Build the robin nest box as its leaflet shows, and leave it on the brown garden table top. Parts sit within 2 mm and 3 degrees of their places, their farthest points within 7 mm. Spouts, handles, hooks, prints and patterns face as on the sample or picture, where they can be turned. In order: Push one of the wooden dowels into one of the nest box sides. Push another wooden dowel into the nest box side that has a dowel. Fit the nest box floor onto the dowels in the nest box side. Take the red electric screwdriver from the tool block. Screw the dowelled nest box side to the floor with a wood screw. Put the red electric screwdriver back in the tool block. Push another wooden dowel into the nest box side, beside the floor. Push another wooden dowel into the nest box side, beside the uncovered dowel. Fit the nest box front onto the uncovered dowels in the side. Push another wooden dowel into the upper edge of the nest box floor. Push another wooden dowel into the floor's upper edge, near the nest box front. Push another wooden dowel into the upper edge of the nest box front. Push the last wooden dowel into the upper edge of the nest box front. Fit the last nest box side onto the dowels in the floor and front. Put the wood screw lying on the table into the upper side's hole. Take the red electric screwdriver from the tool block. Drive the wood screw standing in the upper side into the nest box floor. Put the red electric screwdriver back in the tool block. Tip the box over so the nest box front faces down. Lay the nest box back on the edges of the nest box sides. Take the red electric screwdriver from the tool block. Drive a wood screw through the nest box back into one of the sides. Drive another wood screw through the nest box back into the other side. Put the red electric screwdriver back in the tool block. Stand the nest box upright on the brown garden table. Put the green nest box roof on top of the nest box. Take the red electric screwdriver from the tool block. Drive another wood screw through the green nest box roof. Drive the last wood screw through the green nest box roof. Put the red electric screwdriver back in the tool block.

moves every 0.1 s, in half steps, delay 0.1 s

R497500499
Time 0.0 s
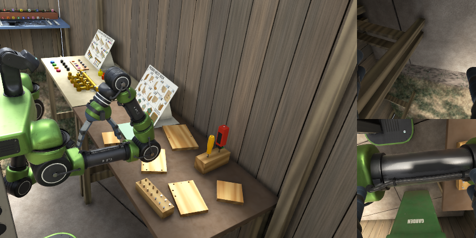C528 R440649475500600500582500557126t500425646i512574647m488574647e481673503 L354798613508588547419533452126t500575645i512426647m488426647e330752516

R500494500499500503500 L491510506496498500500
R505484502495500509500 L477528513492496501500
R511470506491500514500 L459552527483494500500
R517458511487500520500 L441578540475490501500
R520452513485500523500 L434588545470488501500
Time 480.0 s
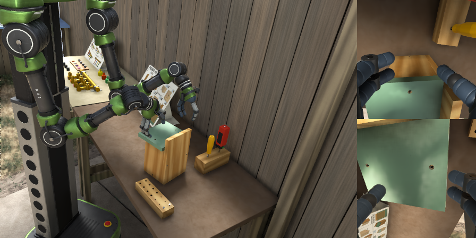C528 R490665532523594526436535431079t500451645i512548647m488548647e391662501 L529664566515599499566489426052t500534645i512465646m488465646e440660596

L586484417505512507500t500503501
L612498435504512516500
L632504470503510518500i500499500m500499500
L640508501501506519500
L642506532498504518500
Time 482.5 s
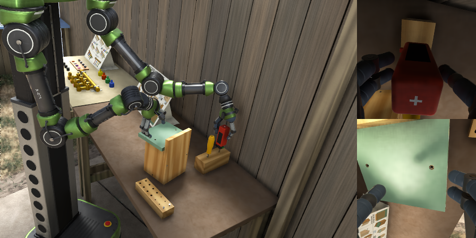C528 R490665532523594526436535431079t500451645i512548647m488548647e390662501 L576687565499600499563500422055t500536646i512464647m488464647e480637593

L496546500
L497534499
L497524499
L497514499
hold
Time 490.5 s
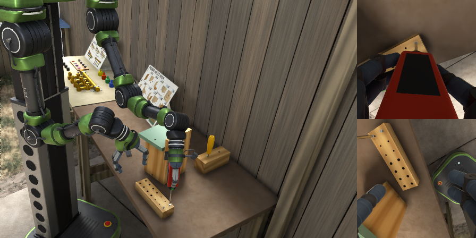C528 R471675475517598507406518471079t500451645i512548647m488548647e376663500 L512686470501600500509500400035t500526644i512473646m488473646e455640555

L499498503
L499486503
L497476503
L497464503
L497452503
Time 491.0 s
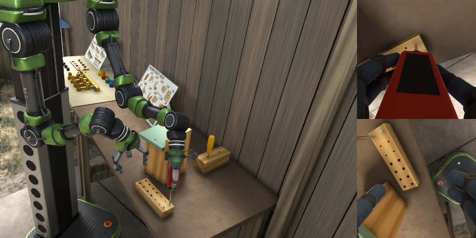C528 R472675475517598507406518471079t500451645i512548647m488548647e376663500 L512686470501600500509500400035t500526644i512473646m488473646e455640555

L497444503
L499440503
L499454503
L499470503
hold
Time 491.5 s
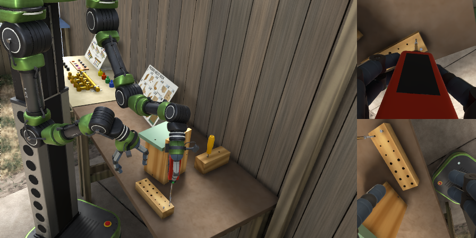C528 R471675475517598507406518471079t500451645i512548647m488548647e376663500 L512677470501600500509500400035t500526644i512473646m488473646e456639554

hold
hold
Lt500464482m500533486
L499494503
L499478503
L499462503
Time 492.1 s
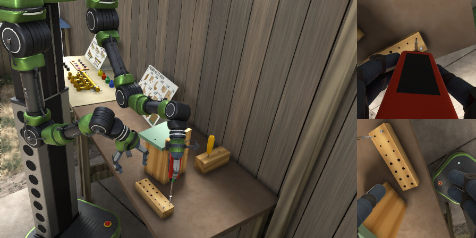C528 R471675475517598507406518471079t500451645i512548647m488548647e376663500 L512675470501600500509500400035t500526644i512473646m488473646e456638553

L499460503
hold
hold
hold
hold
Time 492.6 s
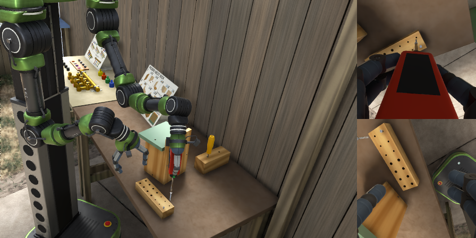C528 R471675475517598507406518471079t500451645i512548647m488548647e376663500 L512671470501600500509500400035t500526644i512473646m488473646e457638553

hold
R499494503 L497492503
R499480503e502482499 L497478503e502482499
R499462503e502464499 L497460503e502462499
R499442503e504448499 L499440503e504444499
R497430503e506442498 L499428503e503436497
R497430503e506440498 L499428503e503436497
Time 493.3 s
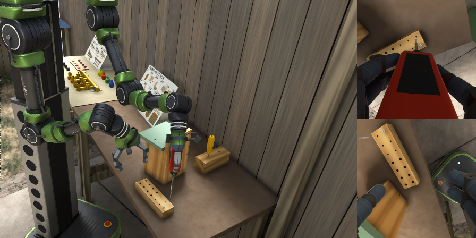C528 R472671475517598507406518471079t500451645i512548647m488548647e376659500 L512666470501600500509500400035t500526644i512473646m488473646e457634553

R497432503e506440498 L500430504e504436499
R499442503e500440500 L500440504e502438499
R499458503e496446501 L499456503e501448502
L497474503
hold
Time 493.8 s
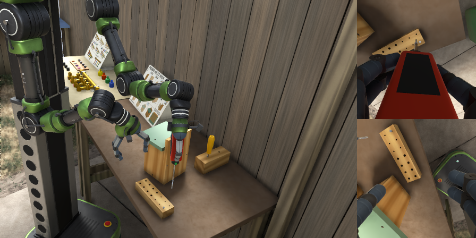C528 R472659475517598507406518471079t500451645i512548647m488548647e376648499 L512654470501600500509500400035t500526644i512473646m488473646e457622552

hold
L499494503
hold
hold
L492492524501500497500
L483488550502498495500
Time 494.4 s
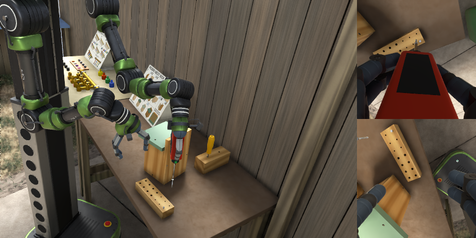C528 R472658475517598507406518471079t500451645i512548647m488548647e376645500 L512653471501600500509500400035t500526644i512474646m488474646e457620553

L471480584503494490500
L457472609502492488500
L444460625498488490500
L433448631495484493500
L426438628491482495500
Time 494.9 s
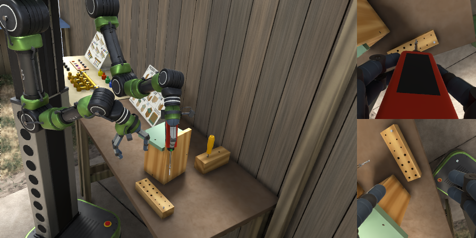C528 R471658475517598507406518471079t500451645i512548647m488548647e376645500 L506649487507600501513500401035t500526644i512473646m488473646e450629562

L423430622488480498500
L422424619486478503500
L428420617486478508500
L446422620491480510500
L468430622499482513500
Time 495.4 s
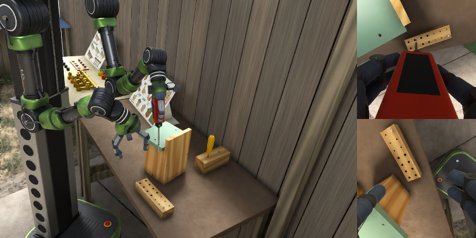C528 R471658475517598507406518471079t500451645i512548647m488548647e376645500 L491636509507599493527491404035t500526644i512473646m488473646e439639577

L495450614509486512500
L514476596515490511500
L517506564516496507500
L512526536
L504526516
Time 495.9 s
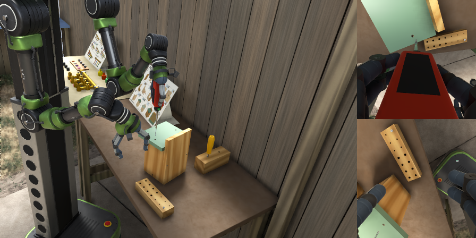C528 R472658475517598507406518471079t500451645i512548647m488548647e376645500 L491630528501600498534498406035t500526644i512473646m488473646e441640581

hold
L497504503
Lt500464483i500533486
hold
hold
hold
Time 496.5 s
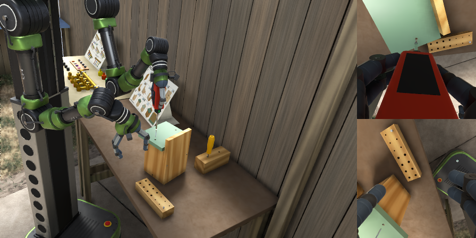C528 R471658475517598507406518471079t500451645i512548647m488548647e376645500 L491633529501600500534499406035t500526645i512474646m488474646e439641583

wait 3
L496498501
hold
hold
L498502501
L497506499
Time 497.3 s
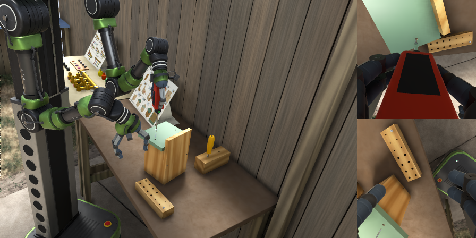C528 R472658475517598507406518471079t500451645i512548647m488548647e376645500 L491633529501600500534500406035t500526645i512474646m488474646e439641583

L497510499501498502500
L496512500
L496514501
L496514501
L498514501
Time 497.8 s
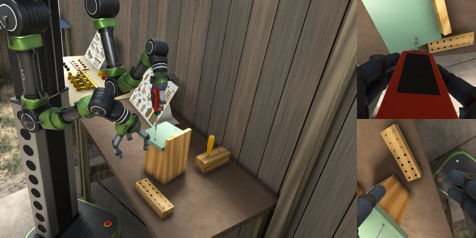C528 R472658475517598507406518471079t500451645i512548647m488548647e376645500 L491636528500600500535500406035t500526645i512474646m488474646e438641584

L499516498
L499518498
L497520499
L498520501
L498516501
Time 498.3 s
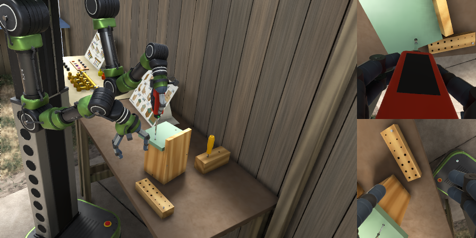C528 R472658475517598507406518471079t500451645i512548647m488548647e376645500 L491639528500600500535500406035t500526645i512474646m488474646e436642586

hold
hold
hold
hold
hold
